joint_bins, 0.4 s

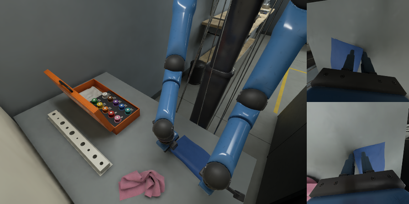R joints -28 26 52 12 -94 -55, 442 30 39, -34 5 -94, -93 13 34, 24. L joints 3 20 62 -4 -101 -101, 472 250 37, -34 5 -94, 93 -13 -34, 24. Torso joints 845. Base. Camera 808 189 701, -58 -44 -69, -64 77 4

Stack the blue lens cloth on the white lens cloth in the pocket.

130 128 144 128 111 129 65 127 130 142 128 112 128 65 128 128 128 128
